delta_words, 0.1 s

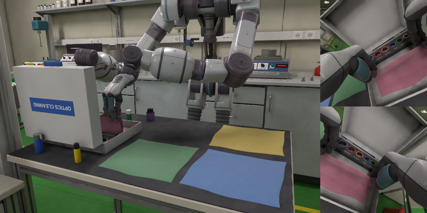R -366 288 1074, 0 100 0, -43 0 -90, 0, tips 22 50 152, 29 69 154, 6 68 153. L -188 288 993, -1 100 0, 43 0 90, 0, tips 22 -53 151, 30 -70 154, 6 -68 153. Base. Camera 377, -1 25 97, 100 3 0

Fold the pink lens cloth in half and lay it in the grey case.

R left 5 down 10 near 11 tipaway 0t503520492i500485494m500495498 L left 5 down 10 near 11 tipaway 0t502482493i499515494m500504498
